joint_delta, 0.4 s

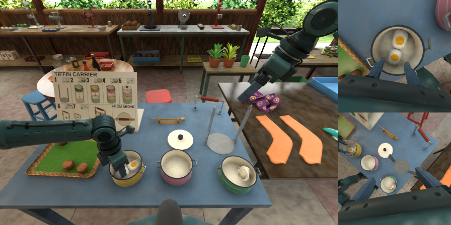R joints 102 59 -84 97 103 -82 -11, 508 -250 1150, 24 31 -92, 78 -63 -1, 110. L joints 80 47 -103 113 75 -75 21, 393 185 883, -1 2 -100, -74 -67 0, 53. Torso joints 447. Base. Head 0 40. Camera 114 0 1385, 77 0 -64, 0 -100 0

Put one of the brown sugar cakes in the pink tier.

R499500500501499501500500 L541543526525549461602507 T501 B500500500 E500500
